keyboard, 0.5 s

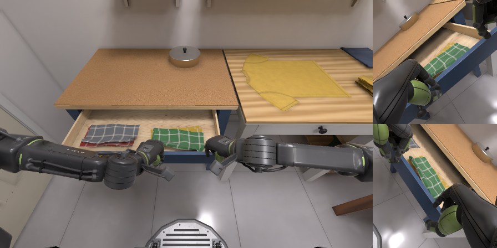R 90 506 256, -7 100 -4, -46 0 89, 18, tips 15 24 124, 15 70 125, 6 43 74, -10 40 66, -22 39 60. L -93 518 262, 10 99 10, -20 12 -97, 0, tips 14 -38 125, 18 -50 125, 6 -44 72, -10 -40 64, -21 -39 58. Base. Head 0 50. Camera 1308, 0 77 64, 100 0 0

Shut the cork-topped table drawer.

R> x1 L> a4 f21 s2 i12 q2 l2
